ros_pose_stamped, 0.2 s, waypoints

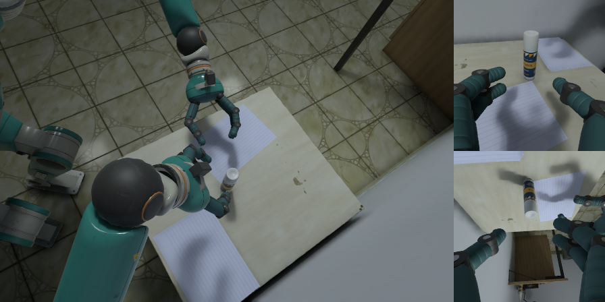R 604 24 196, 37 43 -82, -73 68 3, 59, tips 0 -39 145, 12 38 146, -12 38 146. L 591 170 89, 49 -82 -30, -86 -51 -1, 59, tips 0 39 146, 12 -38 146, -12 -38 146. Camera 596 -146 697, 4 42 -91, 97 21 14
right_pose: {position: {x: 0.6043, y: 0.0238, z: 0.1955}, orientation: {x: -0.375, y: 0.878, z: 0.132, w: 0.265}}
right_gripper: {position: 0.0592}
right_thumb: {thumb_x: 0.0000, thumb_y: -0.0388, thumb_z: 0.1453}
right_index: {index_x: 0.0115, index_y: 0.0375, index_z: 0.1462}
right_middle: {middle_x: -0.0115, middle_y: 0.0375, middle_z: 0.1463}
left_pose: {position: {x: 0.5911, y: 0.1700, z: 0.0885}, orientation: {x: 0.699, y: -0.401, z: 0.518, w: 0.288}}
left_gripper: {position: 0.0591}
left_thumb: {thumb_x: 0.0000, thumb_y: 0.0387, thumb_z: 0.1455}
left_index: {index_x: 0.0115, index_y: -0.0375, index_z: 0.1461}
left_middle: {middle_x: -0.0115, middle_y: -0.0375, middle_z: 0.1462}

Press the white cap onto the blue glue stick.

finished: true
